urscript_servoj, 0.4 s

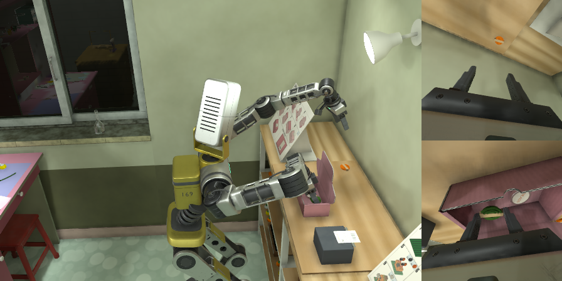R joints 123 23 -116 111 -94 67 -90, 467 -66 63, 45 -2 -89, 5 100 0, 50. L joints 120 10 -96 35 -86 92 -148, 640 171 281, 44 6 -90, -15 99 -1, 68. Torso joints 315. Base. Camera -16 -1353 1121, 4 86 -50, 100 -7 -4
servoj([2.1382, 0.4038, -2.0295, 1.9410, -1.6427, 1.1700, -1.5667]) # right
rq_move(139) # right
servoj([2.1000, 0.1825, -1.6819, 0.6070, -1.5066, 1.5986, -2.5829]) # left
rq_move(98) # left
set_torso([0.315])
set_base([0.000, 0.000, 0.0000])

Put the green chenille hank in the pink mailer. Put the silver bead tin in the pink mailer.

servoj([2.0808, 0.3899, -2.0673, 1.9576, -1.7286, 1.1327, -1.5032]) # right
rq_move(112) # right
servoj([1.9869, 0.2260, -1.7194, 0.6333, -1.5558, 1.4778, -2.5474]) # left
set_base([0.000, 0.000, 0.0001])
